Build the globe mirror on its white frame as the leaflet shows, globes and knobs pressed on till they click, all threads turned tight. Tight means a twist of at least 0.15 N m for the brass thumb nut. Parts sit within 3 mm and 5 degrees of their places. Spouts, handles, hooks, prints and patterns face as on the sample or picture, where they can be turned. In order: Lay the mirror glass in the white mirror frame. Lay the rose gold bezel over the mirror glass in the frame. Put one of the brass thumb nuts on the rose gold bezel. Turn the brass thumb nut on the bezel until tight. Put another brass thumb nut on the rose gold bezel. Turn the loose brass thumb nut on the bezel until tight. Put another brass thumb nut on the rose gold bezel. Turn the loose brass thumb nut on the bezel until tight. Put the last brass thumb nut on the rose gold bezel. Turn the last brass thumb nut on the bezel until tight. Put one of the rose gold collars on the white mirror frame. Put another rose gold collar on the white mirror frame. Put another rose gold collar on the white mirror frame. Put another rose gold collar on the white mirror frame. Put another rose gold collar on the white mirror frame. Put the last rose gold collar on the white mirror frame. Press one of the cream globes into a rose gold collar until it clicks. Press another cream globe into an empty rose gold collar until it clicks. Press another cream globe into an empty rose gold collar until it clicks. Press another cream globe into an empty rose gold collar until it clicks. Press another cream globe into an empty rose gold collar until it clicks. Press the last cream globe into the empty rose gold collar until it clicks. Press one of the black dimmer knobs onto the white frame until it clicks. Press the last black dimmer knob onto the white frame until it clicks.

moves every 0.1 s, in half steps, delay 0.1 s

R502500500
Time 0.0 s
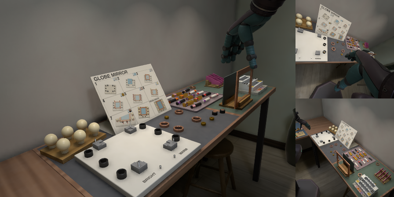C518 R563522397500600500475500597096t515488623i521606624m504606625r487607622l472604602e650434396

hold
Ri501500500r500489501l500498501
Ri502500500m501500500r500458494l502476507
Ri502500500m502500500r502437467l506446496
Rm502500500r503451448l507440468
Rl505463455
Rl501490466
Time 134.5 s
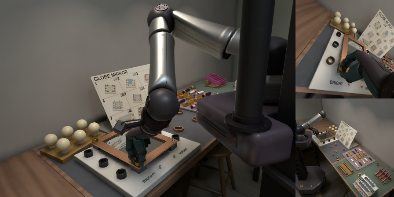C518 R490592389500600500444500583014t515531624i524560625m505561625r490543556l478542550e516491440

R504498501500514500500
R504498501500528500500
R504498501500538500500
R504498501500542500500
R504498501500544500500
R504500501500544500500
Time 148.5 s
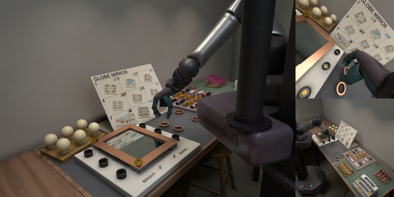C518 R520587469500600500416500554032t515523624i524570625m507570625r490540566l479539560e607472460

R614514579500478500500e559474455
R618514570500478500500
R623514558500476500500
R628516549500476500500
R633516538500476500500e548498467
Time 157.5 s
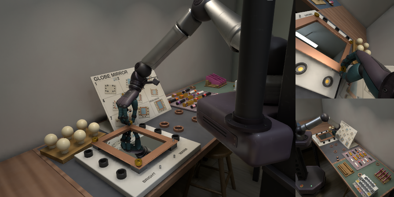C518 R478591461500600499424500435015t515530624i524560626m506561625r490543556l478542551e559480465

hold
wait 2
Rt501510497i499495498m500495498
R502498499t499500500i500499500m500499500
Rt500498500i500502500m500502500
R502496499502498500500t500496500i500504500m500504500
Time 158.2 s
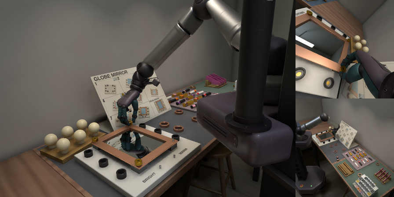C518 R478591462500600500423500436019t515528624i524562626m506562626r490543556l478542551e559479465

R502498499502482500500t500491500i500512500m500511500r500499502l500499501
R502498499500466500500t500489500i500515499m500513500r500497503l501497503
R502498499500452500500t500494500i499509500m500508500r500498506l500499503
R502498499500450500500r500499504l500500504
R502498499500464500500i500499500l501499505
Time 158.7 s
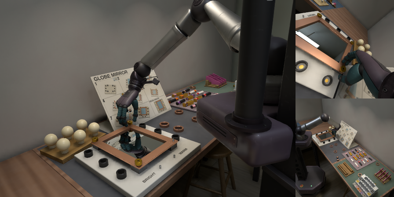C518 R478591462500600500442500419041t515519624i523575626m507575626r490540562l478540555e556483466

R502498499500480500500r500500502l500500503
Rr500500502l500500502
Rr500500502l500500502
Rr500500502l501499502
Rr500500502
hold
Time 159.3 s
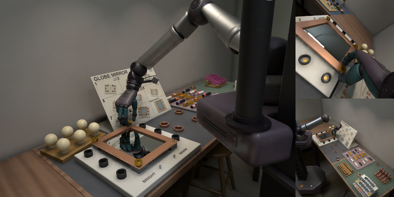C518 R478591462500600500447500415041t515519624i524574625m507575626r490540566l479539560e555484466

Rr500500501
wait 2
R496500491
R493500480
R500500467
R508498461
R505498456
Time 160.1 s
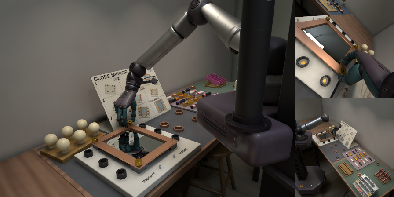C518 R477591458500600500446500416043t515517625i524574625m507575626r490540566l479539560e555483465

R491498454t500503500
R472500466t499505500e470500488
R457500483t498506499
R456498509t496506499
R465498532t492505499
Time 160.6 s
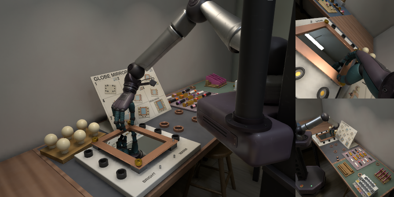C518 R472591452500600500446500416038t520522624i524574625m507575626r490540566l479539560e550483463

R491500545t492500500
R515500545
R535500532t498495501
R546500514t500493501
R544500489t503493501
